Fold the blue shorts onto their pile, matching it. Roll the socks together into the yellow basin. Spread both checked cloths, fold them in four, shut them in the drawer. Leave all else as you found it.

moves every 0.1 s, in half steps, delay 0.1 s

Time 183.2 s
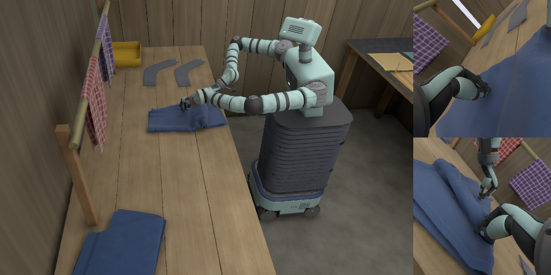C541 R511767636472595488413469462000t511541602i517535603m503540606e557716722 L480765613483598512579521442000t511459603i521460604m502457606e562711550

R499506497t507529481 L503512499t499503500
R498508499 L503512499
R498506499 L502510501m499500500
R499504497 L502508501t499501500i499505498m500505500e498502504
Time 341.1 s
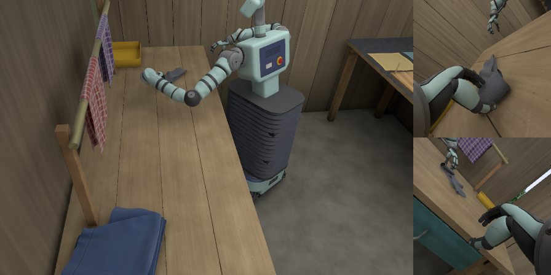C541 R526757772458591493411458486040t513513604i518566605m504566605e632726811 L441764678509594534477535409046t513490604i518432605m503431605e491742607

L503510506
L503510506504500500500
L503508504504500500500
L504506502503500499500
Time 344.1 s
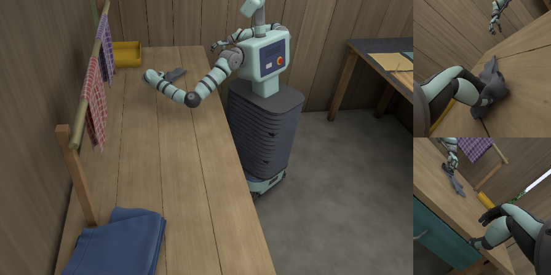C541 R526757772458591493411458486040t513513604i518566605m504566605e632726811 L443766684510592538477539411007t513476605i519457606m503457606e491746610

Lt505458477i496528484m501514491
Li495527484
hold
Lm501514492
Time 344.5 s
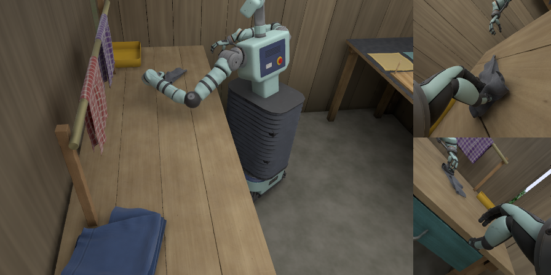C541 R526757772458591493411458486040t513513604i518566605m504566605e632726811 L443766684510592538477539411004t513474605i518457606m504457606e491746610

hold
Li496528483
hold
hold
Lt505460478
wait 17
L502496501495500502500
L504490502486500504500
L503486504477502505500
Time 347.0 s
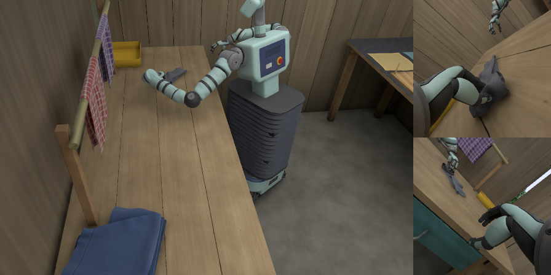C541 R526757772458591493411458486040t513513604i518566605m504566605e632726811 L443766684509593535476536410004t513474605i518457606m503457606e490744609

L503482506470502509500
L504480509469502510500i496528483
L506482510468502508500
L506484510468502508500t505459477
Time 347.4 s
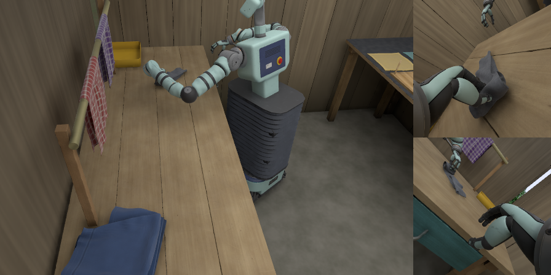C541 R526757772458591493411458486040t513513604i518566605m504566605e632726811 L443762685503599514474514405004t513474605i518457606m503458606e484732609

L506486510470504509500
L507488513470504509500m501514492
L507490516469504510500e473458524
L509492516469506510500e472458530
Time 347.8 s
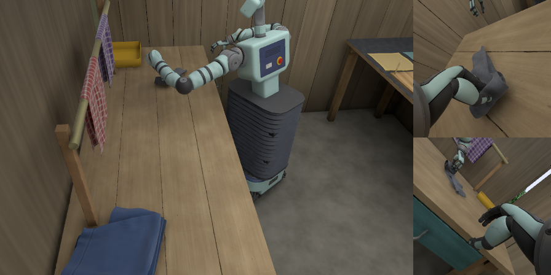C541 R526757772458591493411458486040t513513604i518566605m504566605e632726811 L444760687497599490471489405004t513474605i518457606m504458606e478722613

L510492519469506510500e472460535
L511494522469504510500e472466539
L511496522470504509500
L511498522470506509500
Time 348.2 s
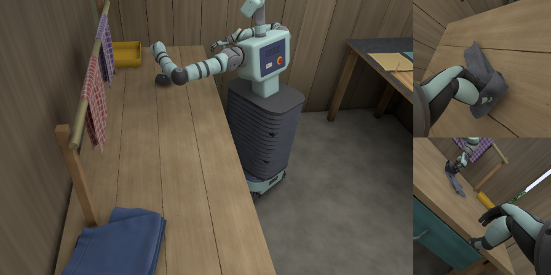C541 R526757772458591493410458486040t513513604i518566605m504566605e632726811 L445758691488594467470465411003t514474605i518458606m504459605e471714622

L511498522471506511500
L512502520471506511500
L512504520471506511500
L511508522470506513500
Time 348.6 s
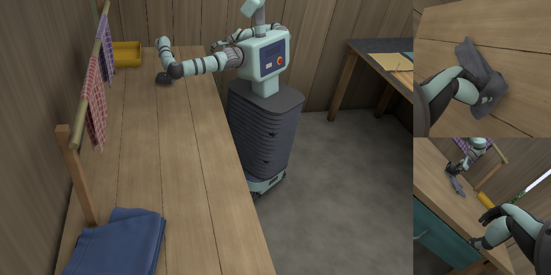C541 R526757772458591493411458486040t513513604i518566605m504566605e632726811 L447758695479583447470444423003t514474605i518458606m504459605e466714633

L511512522470506513500
L511516522473506512500
L512516523473506512500
L513516526473506512500
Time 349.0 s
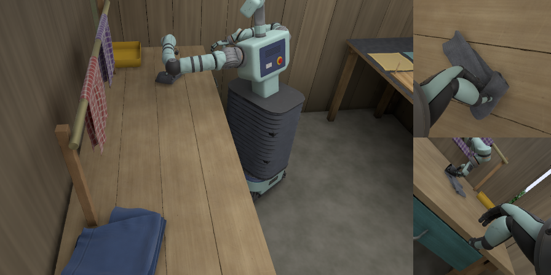C541 R526757772458591493410458486040t513513604i518566605m504566605e632726811 L449761699469567432473425439003t514474605i518458605m504459605e463716646

L513516526474504511500
L511514522482502508500
L507510516487502507500
L505504507
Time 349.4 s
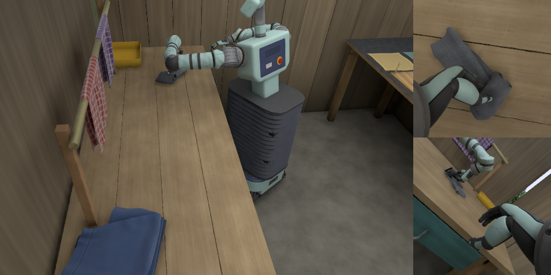C541 R526757772458591493411458486040t513513604i518566605m504566605e632726811 L450763704463552423478414453003t514474605i518458605m504459605e462716657

hold
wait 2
L501500498
hold
hold
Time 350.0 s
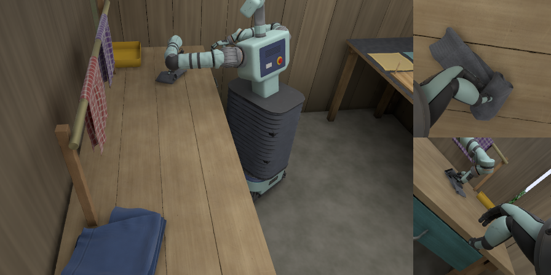C541 R526757772458591493411458486040t513513604i518566605m504566605e632726811 L451764705463550422478414455003t514475605i518458605m504460605e462716657

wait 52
L503500504
L505500507
L507500508
L507502508
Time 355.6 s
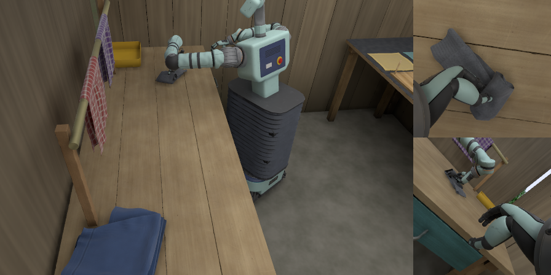C541 R526757772458591493411458486040t513513604i518566605m504566605e632726811 L451764706463550422478414455003t514475605i518458605m504460605e462717659

L504500505
hold
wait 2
L502498501t504462481i496523487m500509494
L502496501t501479492i499506496m499497498
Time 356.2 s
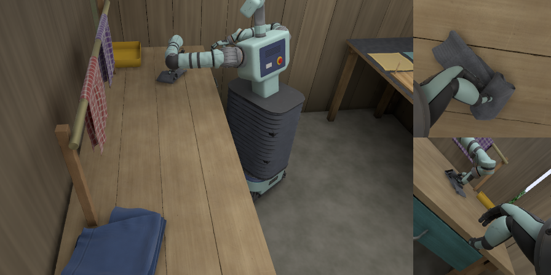C541 R526757772458591493411458486040t513513604i518566605m504566605e632726811 L452764707463550422478414455003t514475605i518458605m504460605e462717660

L502494501t499502498i500486500m499485500
L502494501t499511499i500480500m500482500
L502494501t499514500i499480499m500482500
L504494502m500486500
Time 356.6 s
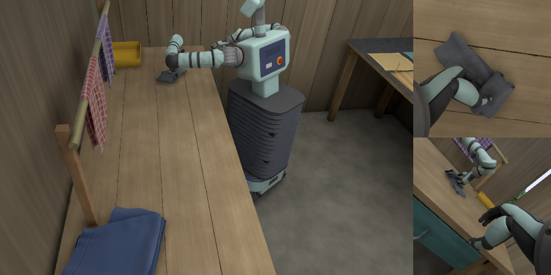C541 R526757772458591493411458486040t513513604i518566605m504566605e632726811 L452763708463550422478414455023t513479604i518443606m503444605e462716660

L504494500t500504500i500496499m500493500
L503494499i500501500m500496500
L502494501t500499500
L502494501m500499500
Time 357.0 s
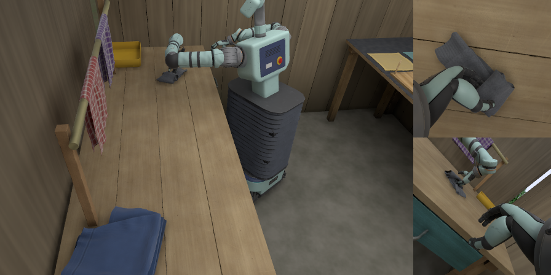C541 R526757772458591493411458486040t513513604i518566605m504566605e632726811 L452762708463550422478413455038t513486604i518436605m503434605e462715660

L502496501m500501500
Lm500502500
hold
hold
hold
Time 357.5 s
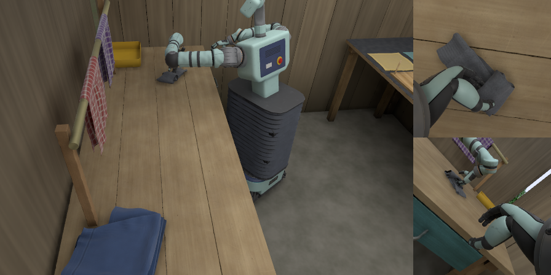C541 R526757772458591493411458486040t513513604i518566605m504566605e632726811 L452761708463550422478413455037t513485604i518436605m503436605e462714661

hold
L507498508
L511498517
L512496520503500499500
L512490520508500498500e501508510
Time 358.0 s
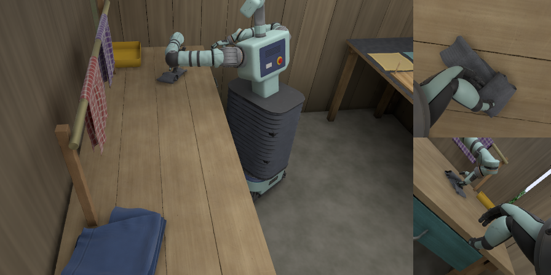C541 R526757772458591493411458486040t513513604i518566605m504566605e632726811 L454761711463551422478414454037t513485604i518436605m503436605e462714664

L508484514516502493500
L506480506522502489500
L502478501526502487500
L502478501527504488500
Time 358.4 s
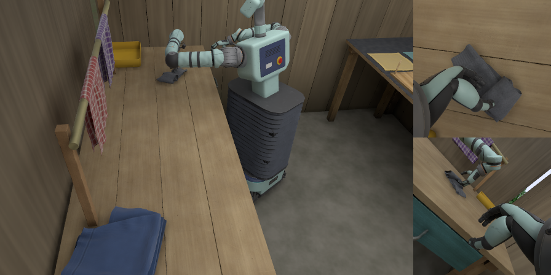C541 R526757772458591493411458486040t513513604i518566605m504566605e632726811 L455757714466565432471424442036t513485604i518436605m503436605e462716659

L501480498527502488500
L500482496526502487500
L499484490526502487500
L498486487526500487500
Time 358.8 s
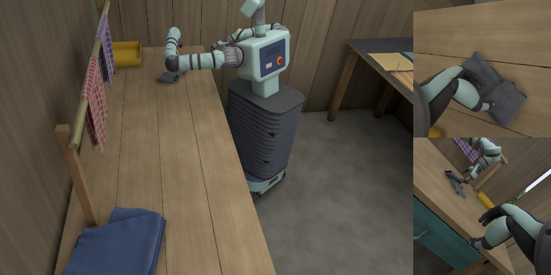C541 R526757772458591493411458486040t513513604i518566605m504566605e632726811 L455754714472580447463440429036t513485604i518436605m503436605e463717651

L494486485526500487500
L494486483527502485500e510516457
L493488480527502485500
L492490477526500487500
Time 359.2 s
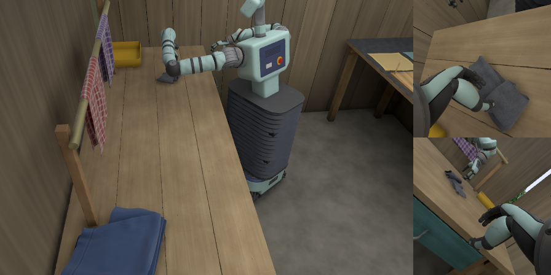C541 R526757772458591493411458486040t513513604i518566605m504566605e632726811 L454751711481592465457460419036t513485604i518436605m503436605e465720640

L489490474525500488500
L488490473525502488500
L490494476520502488500
L494496483514500492500
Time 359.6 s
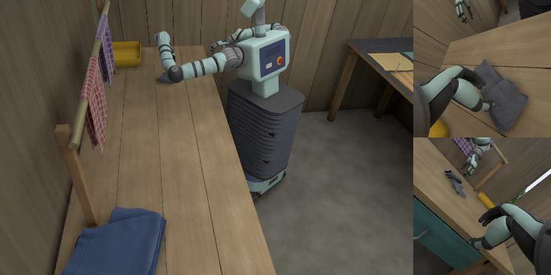C541 R526757772458591493411458486040t513513604i518566605m504566605e632726811 L451749706490598482453479414036t513485604i518436605m503436605e468722631

L497498489
hold
L503500499500500500500
hold
L501500498t500503500i500496500m500497500
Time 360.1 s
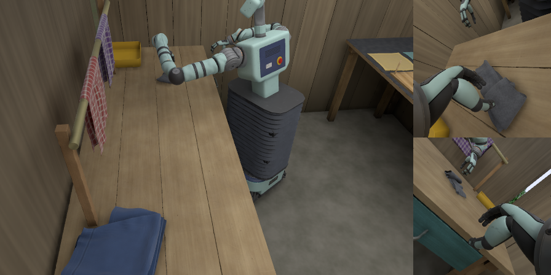C541 R526757772458591493411458486040t513513604i518566605m504566605e632726811 L451749705491598485453483413036t513485604i518436605m503436605e469723629

L499502490506498497500t500509500i500491500m500491500
L495504481513498493500t500511500i500489500m500489500
L489508471518496492500t500509500
L485512464524494490500
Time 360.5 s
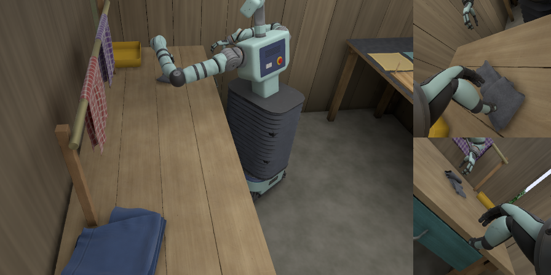C541 R526757772458591493411458486040t513513604i518566605m504566605e632726811 L449750702496600493454492411057t512495604i518426605m503425605e472725625

L487518465526494487500
L489522474526496487500
L494524483525496488500
L497524489525496488500
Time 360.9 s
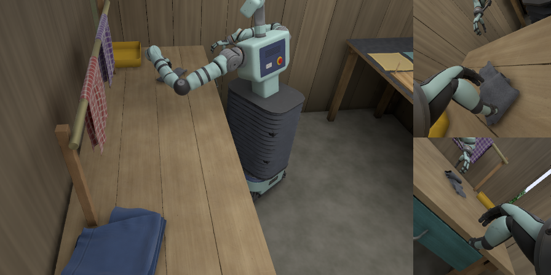C541 R526757772458591493411458486040t513513604i518566605m504566605e632726811 L447755697506599513458514410060t513497604i518425605m503424605e478735619

L499528493524496490500
L502532496521498491500
L501528498516500493500
L503522499512500495500
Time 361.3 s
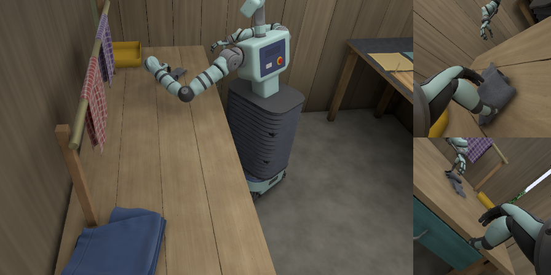C541 R526757772458591493411458486040t513513604i518566605m504566605e632726811 L447761696513595528461531413060t513497604i518425605m503424605e483745619

L503512499506500497500
hold
hold
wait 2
Le497488494
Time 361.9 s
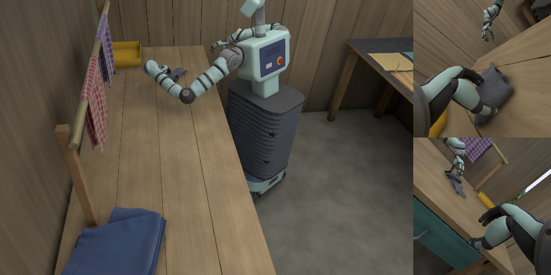C541 R526757772458591493411458486040t513513604i518566605m504566605e632726811 L447763696514594531461534414060t513497604i518425605m503424605e484746619

Le491470484
Le491460479
hold
hold
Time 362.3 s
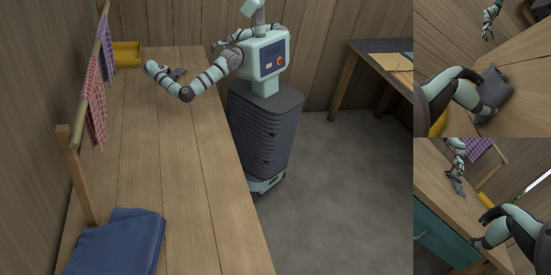C541 R526757772458591493411458486040t513513604i518566605m504566605e632725811 L447763696514594531461534414060t513497604i518425605m503424605e482740616

hold
hold
hold
L503506504503500499500
L503512506505500498500
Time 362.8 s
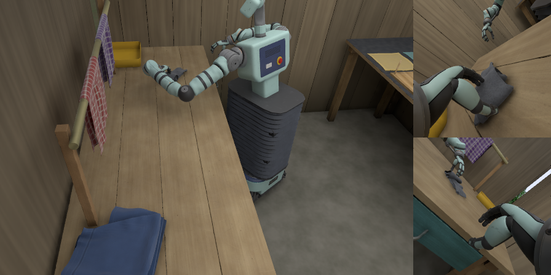C541 R526757772458591493411458486040t513513604i518566605m504566605e632726811 L447763696514594531461534414060t513497604i518425605m503424605e483741616

L503514506506500497500
L503514506506500497500
L504508505
L504502502502500501500
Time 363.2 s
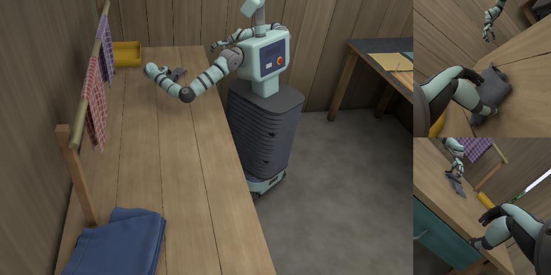C541 R526757772458591493411458486040t513513604i518566605m504566605e632726811 L448766698516592535462539416060t513497604i518425605m503424605e484744618

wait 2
L501498498
hold
Lt500497500i500504500m500503500
L502500501t500494500i500506500m500505500
L504502502i500506500
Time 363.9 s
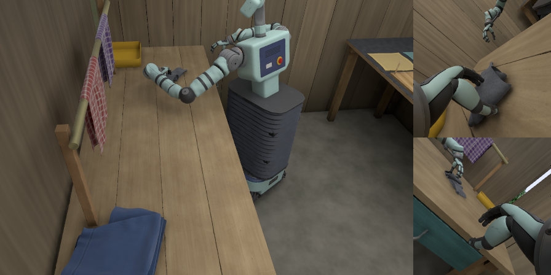C541 R526757772458591493411458486040t513513604i518566605m504566605e632726811 L448766698516592536462539416057t513496604i518427605m503426605e484744618

L504502502t500495500i500506500m500505500
L504502502t500496500i500506500m500505500
L504502505t500496500i500505500
L504502505t500496500i500505500m500504500
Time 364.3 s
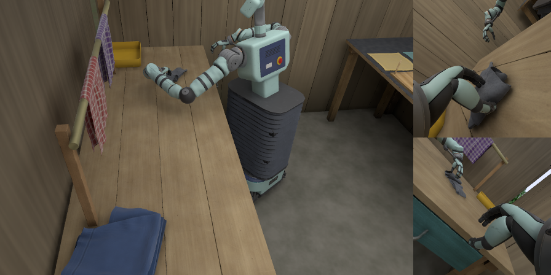C541 R526757772458591493411458486040t513513604i518566605m504566605e632726811 L448766699516592536462539416044t513490604i518434605m503432605e484745618

Lt500496500i500505500m500504500
L504500502t500496500i500505500m500504500
L504500505t500496500i500504500m500504500
L504500505t500496500i500505500m500504500
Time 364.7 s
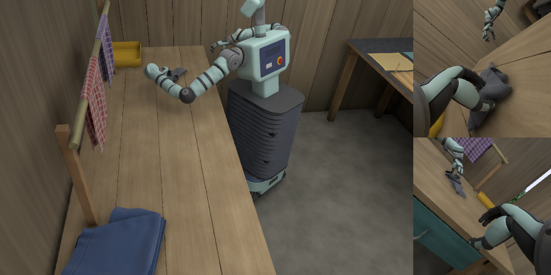C541 R526757772458591493411458486040t513513604i518566605m504566605e632726811 L449767700516592536462539416035t513486604i518439605m503437605e484745618

L504500505t500496500i500505500m500504500
L504500505t500495500i500505500m500504500
L504500505t500495500i500505500m500504501
L504500505t500495500i500505500m500504501
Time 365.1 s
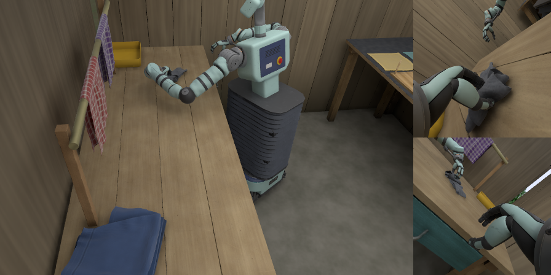C541 R526757772458591493411458486040t513513604i518566605m504566605e632726811 L449767701516592536462539416026t512481605i518444605m503441605e484745619

L503498504t500495500i500506500m500505500
L503498504t500495500i500506500m500506500
Lt500494500i500507500m500506500
L504498502t500494500i500508500m500506500
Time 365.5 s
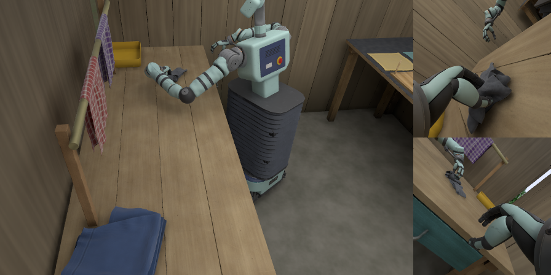C541 R526757772458591493411458486040t513513604i518566605m504566605e632726811 L450766702516592536462539416017t512477605i518449606m503447606e483745619

Lt501493499i500509499m500506499
L504498502t501492499i500510497m500506499
L503498504t501496499i500509497m500506499
L503498504i499504499m500506500
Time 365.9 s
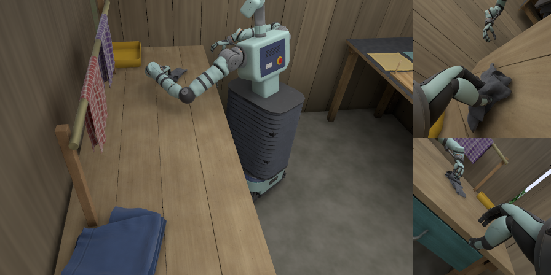C541 R526757772458591493411458486040t513513604i518566605m504566605e632726811 L450766703516592536462539416009t512476606i519455606m503453606e483745619

L504496502m500506500
Li499502499m500506499
L502498501t501493499i500504499m500503499
Lt502478494i499513495m501507496
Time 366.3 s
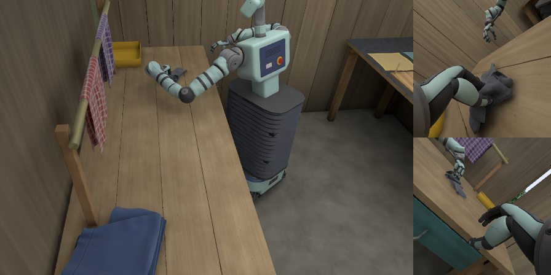C541 R526757772458591493411458486040t513513604i518566605m504566605e632726811 L450765703516592536462539416009t512478606i518456606m503457607e483745620

Lt504465485i497521489m501511493
Lt506457477i496527484m501515491
Lt506457477
hold
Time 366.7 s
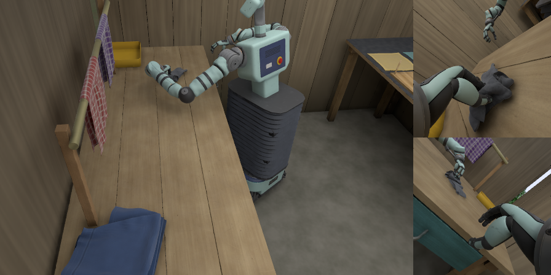C541 R526757772458591493411458486040t513513604i518566605m504566605e632726811 L450765703516592536462539416005t512475605i518458605m504457606e483745620

hold
Li496527484m501516491
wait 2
Li496527483
Lm502516490
L502496501494500503500
L504490502487500507500
